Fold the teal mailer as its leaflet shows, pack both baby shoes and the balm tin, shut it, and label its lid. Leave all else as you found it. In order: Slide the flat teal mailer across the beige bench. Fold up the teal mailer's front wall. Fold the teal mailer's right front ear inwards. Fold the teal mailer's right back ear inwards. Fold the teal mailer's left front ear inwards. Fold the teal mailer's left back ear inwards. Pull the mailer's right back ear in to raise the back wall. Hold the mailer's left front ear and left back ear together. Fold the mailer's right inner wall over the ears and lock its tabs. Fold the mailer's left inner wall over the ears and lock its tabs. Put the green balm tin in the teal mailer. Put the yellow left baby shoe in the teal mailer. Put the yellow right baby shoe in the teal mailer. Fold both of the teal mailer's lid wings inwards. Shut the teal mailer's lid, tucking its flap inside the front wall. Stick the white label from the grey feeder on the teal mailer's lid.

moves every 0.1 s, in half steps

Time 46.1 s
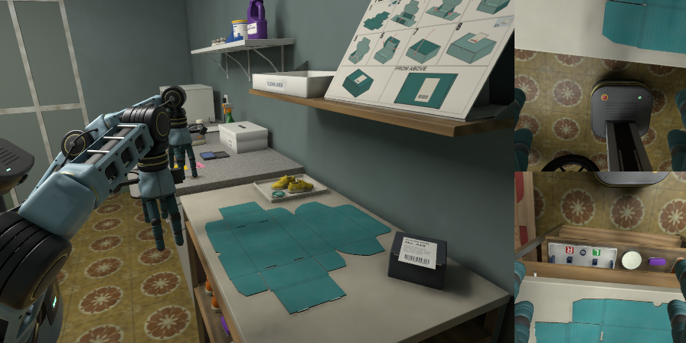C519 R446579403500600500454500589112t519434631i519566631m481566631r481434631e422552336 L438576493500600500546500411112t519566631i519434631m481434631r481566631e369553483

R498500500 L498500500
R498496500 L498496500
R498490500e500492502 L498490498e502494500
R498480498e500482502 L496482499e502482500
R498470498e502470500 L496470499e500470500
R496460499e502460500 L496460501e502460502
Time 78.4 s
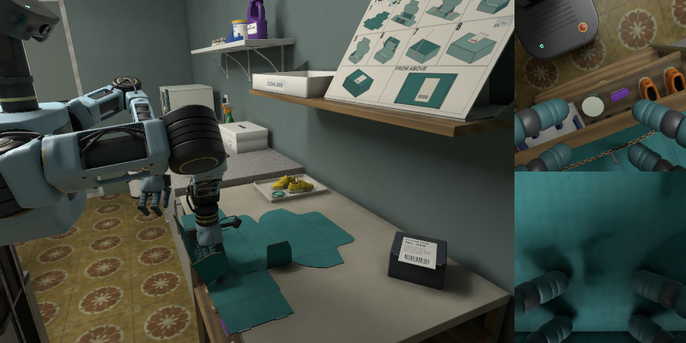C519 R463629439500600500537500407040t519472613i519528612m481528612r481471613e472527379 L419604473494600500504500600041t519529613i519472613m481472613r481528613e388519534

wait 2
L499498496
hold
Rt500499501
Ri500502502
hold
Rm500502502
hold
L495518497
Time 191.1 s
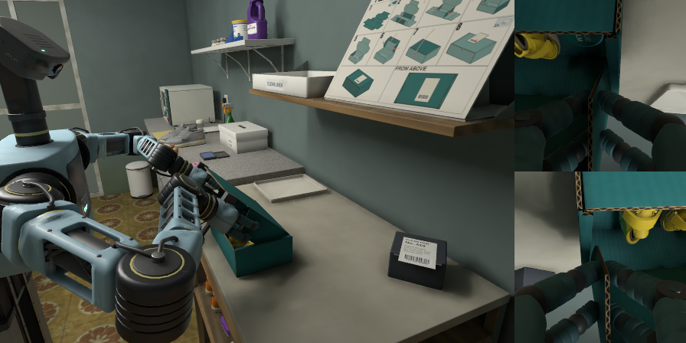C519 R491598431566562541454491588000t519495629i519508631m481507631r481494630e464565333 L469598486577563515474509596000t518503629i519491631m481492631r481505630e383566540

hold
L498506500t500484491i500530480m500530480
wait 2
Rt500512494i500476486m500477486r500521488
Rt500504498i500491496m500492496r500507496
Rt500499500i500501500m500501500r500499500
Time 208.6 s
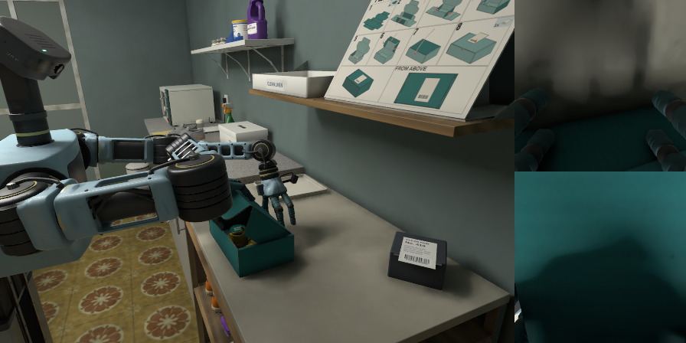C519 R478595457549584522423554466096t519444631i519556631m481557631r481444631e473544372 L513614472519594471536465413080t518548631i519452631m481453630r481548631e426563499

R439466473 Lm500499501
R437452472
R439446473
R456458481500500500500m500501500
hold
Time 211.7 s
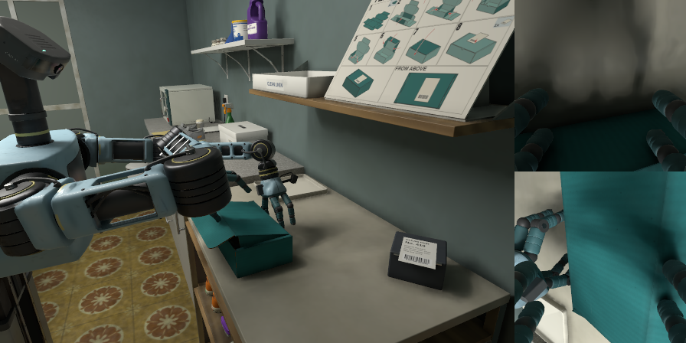C519 R477589456554581524426559468096t519444631i519556631m481557631r481444631e473542371 L513614471520594471536466413080t518548631i519452631m481452631r481548631e426563499

R468484489498500502500
R442492477499500504500m500499500
R422506468499500504500
R419526464497500507500m500501499
R430536471
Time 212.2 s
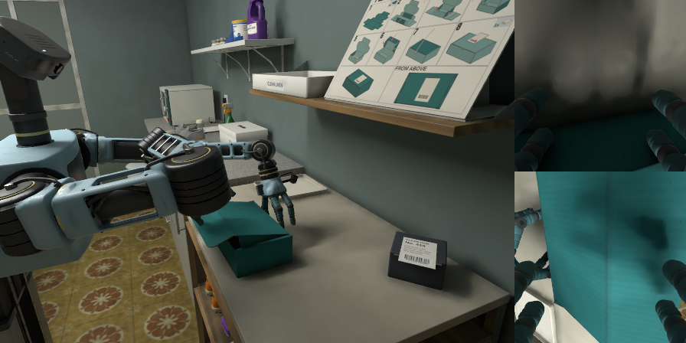C519 R465590451551583523424556467096t519444631i519556631m481556631r481444631e473541372 L513614471520594471536466413080t518548631i519452631m481452631r481548631e426563499

R456540481497500505500m500501500
R478538491
R493526497
hold
hold
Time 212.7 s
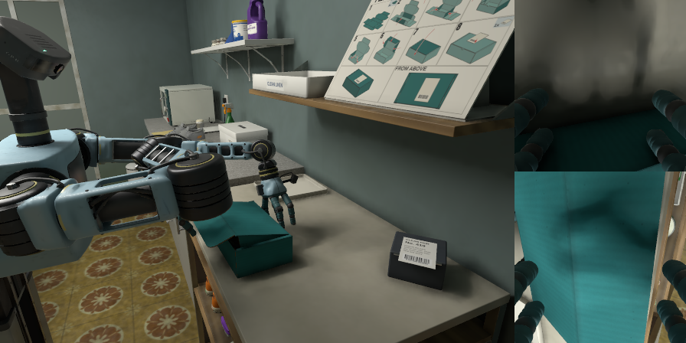C519 R461596449550584522423555467096t519444631i519556631m481556631r481444631e473544373 L513614472520594471536466413080t518548631i519452631m481452631r481548631e426563499

hold
hold
R506498501500498500500
R515498504
R523498506
R526498510
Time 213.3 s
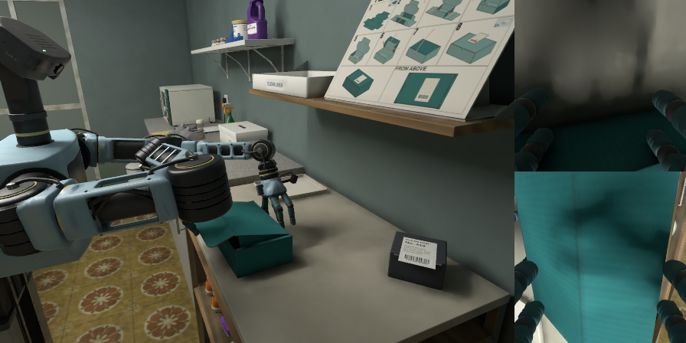C519 R464595450550584522423554466096t519444631i519557631m481557631r481444631e473544372 L513614472520594471536466413080t518548631i519452631m481452631r481548631e426563499

R528498512
R531498515
R535498517i500498501m500498500
R539498518m500496500
R542498520i500496501m500495501e500498500
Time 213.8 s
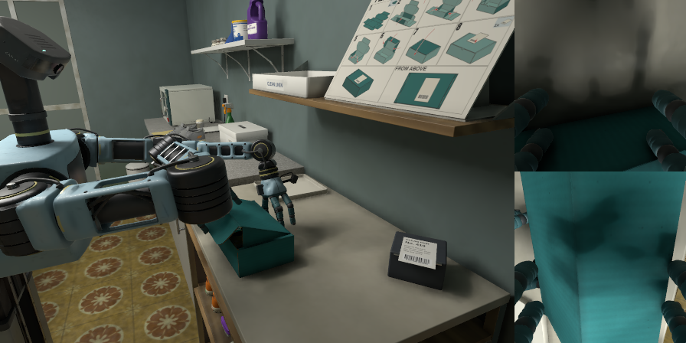C519 R471595453549584522423554466100t519444631i519560630m481560630r481444631e473545371 L513614472519594471536466413080t518548631i519452631m481452631r481548631e426563499

R542498520i500494501m500494501e500496500 Lm500500499
R539498518i500493502m500493502
R537498518i500493502m500493502
R533498515i500493502m500493502
R529498514m500493501 L496498499
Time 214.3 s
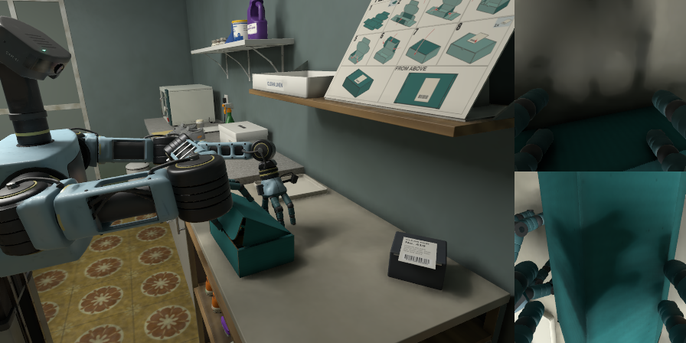C519 R479595457549584522423554466096t519444631i519557631m481557631r481444631e473544372 L513614472519594471536465413080t518548631i519452631m481452631r481548631e426563499

Ri500494501m500494501
hold
R502500502 Lm500500501r500501500
hold
Ri500497501
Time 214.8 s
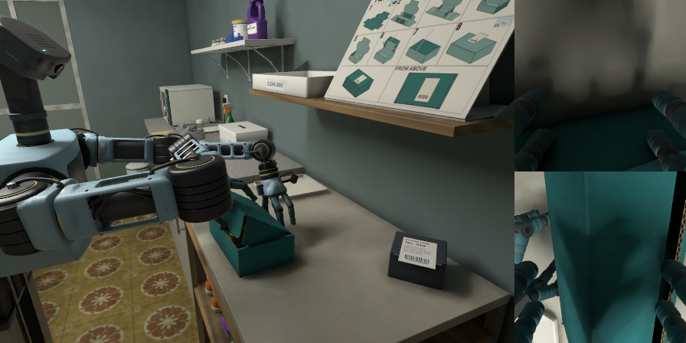C519 R480595458549584522423554466094t519444631i519555631m481555631r481444631e473545372 L513614472519594471536465413080t518548631i519452631m481452631r481548631e426563499

Rm500497501
hold
R489496496i500498500m500498501
R472490488
R457480483i500499500
R444470477m500499500 Lm500501500
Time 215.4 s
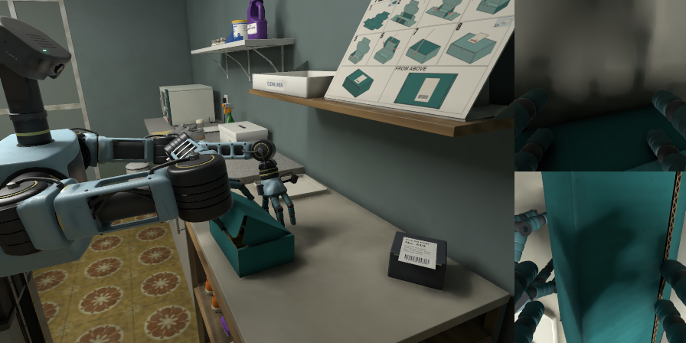C519 R477594456550584522423554466094t519444631i519554631m481554632r481444631e473544372 L513614472519594471536466413080t518548631i519452631m481452631r481548631e426563499

R439460475
R437452472
R446456476i500501500
R465470483m500501500
Ri500502499m500502499
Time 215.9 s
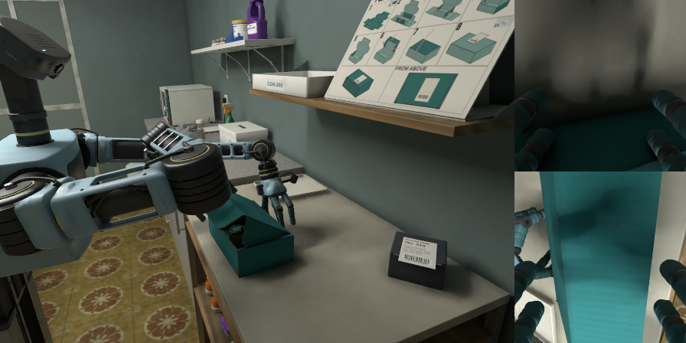C519 R467586452550584523424555466094t519444631i519555632m481554632r481444631e473540371 L513614472519594471536466413080t518548631i519452631m481452631r481548631e426563499

hold
Ri500501500
Rm500501500
R498496500
R502480502
R513466504
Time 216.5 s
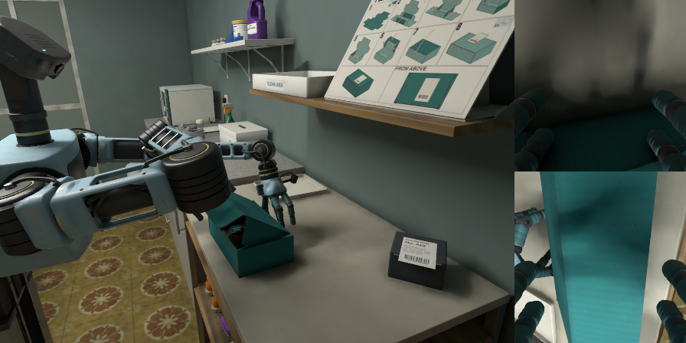C519 R466585451550584522423554466096t519444631i519556631m481556631r481444631e473539371 L513614472519594471536466413080t518548631i519452631m481452631r481548631e426563499

R530462511
R546470519
R544488519
R531504515502500498500 Lm500500499
R520520509501500496500
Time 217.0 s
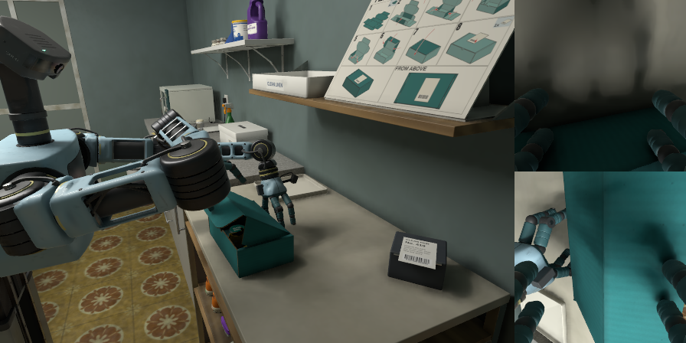C519 R474580455550584522423554466096t519444631i519556631m481556631r481444631e473538371 L513614472519594471536466413080t518548631i519452631m481452631r481548631e426563499

R513526506503500493500
R517530507503500493500 Lm500499500
R520528509505500493500
R524528510503500493500i500499500 Lm500499501
R526524512505500491500e500506502
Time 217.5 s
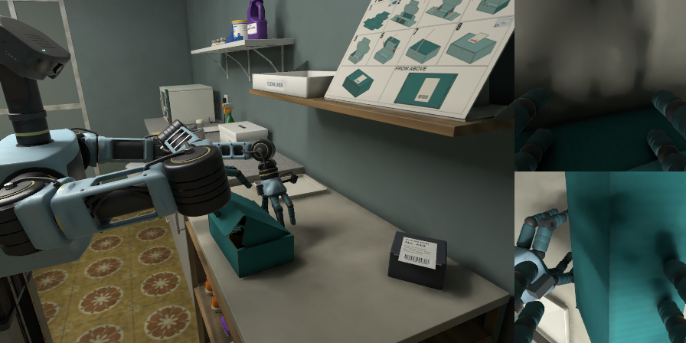C519 R478586456553582524425558467097t519444631i519557631m481557631r481444631e473541371 L513614472520594471536466413080t518548631i519452631m481451631r481548631e426563499

R526520512
R524516510503500491500i500498500 Lm500501500
R517510507m500497501
Ri500497501 Lr500499500
Ri500496501 Lm500501500
